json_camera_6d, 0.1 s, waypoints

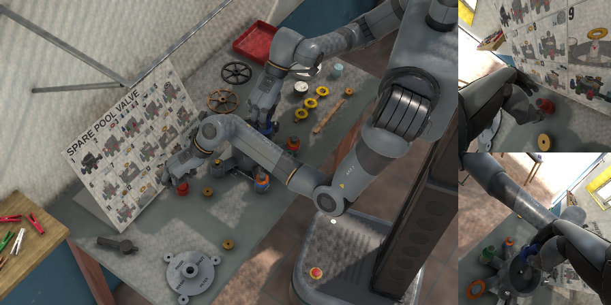R 101 -90 1556, 0 60 80, -60 64 -48, 16, tips 17 32 123, 25 66 125, 6 62 124, -14 43 56. L -137 73 1605, -1 59 81, 92 -31 23, 43, tips 17 -16 123, 26 -76 125, 6 -76 125, -13 -40 66. Camera 1407, 0 -59 -80
{"right": {"position": [0.101, -0.090, 1.556], "rotation": [0.798, 0.484, -0.359, -0.602, 0.639, -0.478], "gripper": 0.016, "thumb": [0.017, 0.032, 0.123], "index": [0.025, 0.066, 0.125], "middle": [0.006, 0.062, 0.124], "ring": [-0.014, 0.043, 0.056]}, "left": {"position": [-0.137, 0.073, 1.605], "rotation": [-0.391, -0.748, 0.536, 0.920, -0.314, 0.234], "gripper": 0.043, "thumb": [0.017, -0.016, 0.123], "index": [0.026, -0.076, 0.125], "middle": [0.006, -0.076, 0.125], "ring": [-0.013, -0.040, 0.066]}}

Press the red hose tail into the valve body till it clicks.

{"right": {"position": [0.100, -0.091, 1.557], "rotation": [0.792, 0.489, -0.365, -0.610, 0.634, -0.475], "gripper": 0.002, "thumb": [0.020, 0.053, 0.115], "index": [0.024, 0.050, 0.120], "middle": [0.006, 0.055, 0.121], "ring": [-0.013, 0.042, 0.057]}, "left": {"position": [-0.137, 0.087, 1.627], "rotation": [-0.390, -0.749, 0.536, 0.921, -0.313, 0.234], "gripper": 0.031, "thumb": [0.017, -0.022, 0.123], "index": [0.025, -0.067, 0.125], "middle": [0.006, -0.069, 0.125], "ring": [-0.013, -0.041, 0.066]}}
